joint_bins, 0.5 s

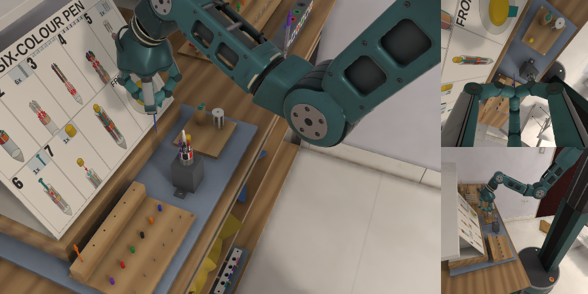R joints 12 20 91 10 -73 164, 546 -81 209, -1 0 -100, -100 -7 1, 1, tips 0 -8 136, 8 4 137, -8 4 137. Torso joints 834. Base. Camera 146 419 760, 32 -61 -73, -89 -46 0

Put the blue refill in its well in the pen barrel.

135 107 159 132 117 123 0 128 128 128 128 128 128 128 128 128 128 128 128 128
